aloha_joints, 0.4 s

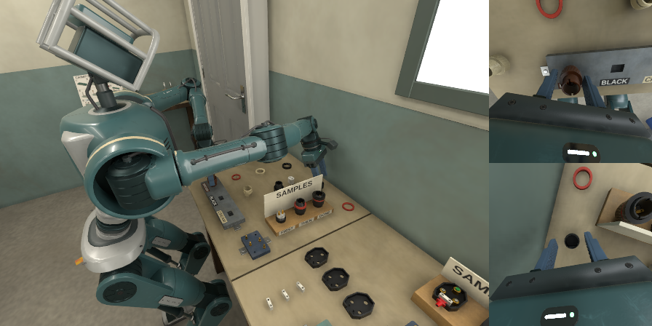R joints 91 4 -113 43 -92 78 -78, 642 -132 63, 18 -30 -94, -87 -50 -1, 52. L joints 95 32 -111 135 -101 74 -95, 277 94 51, 1 0 -100, -31 -95 0, 48. Torso joints 335. Base. Camera 103 -684 598, 33 79 -53, 90 -43 -8
[1.653, 0.565, -1.940, 2.351, -1.761, 1.292, -1.656, 0.44, 1.591, 0.066, -1.974, 0.757, -1.614, 1.367, -1.364, 0.47, 0.335, 0.000, 0.000, 0.000]

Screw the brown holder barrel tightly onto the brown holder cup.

[1.590, 0.583, -1.883, 2.345, -1.771, 1.344, -0.804, 0.44, 1.589, 0.065, -1.974, 0.756, -1.614, 1.366, -1.364, 0.47, 0.336, 0.000, 0.000, 0.000]
